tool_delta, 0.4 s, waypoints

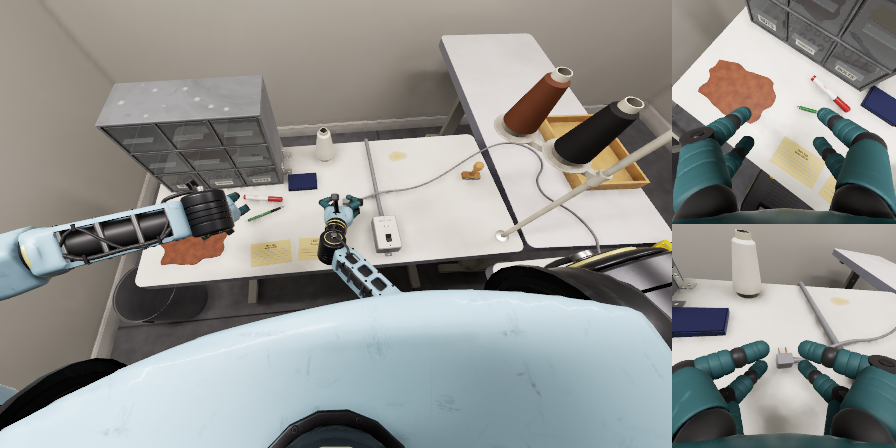R 24 648 395, 16 42 89, 98 -17 -9, 24, tips 19 -20 109, 19 20 109, -19 24 131, -19 -27 132. L -286 528 273, -35 84 41, 76 0 65, 68, tips 18 42 131, 19 -42 131, -19 -42 131, -19 42 131. Base. Head -12 65. Camera 715, 0 90 43, 100 0 0

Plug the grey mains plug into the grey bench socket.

R493502519501499500499t500500500i500500500m500500500r500500500 L500500500500500500499i500500500m500500500r500501500 B500500500
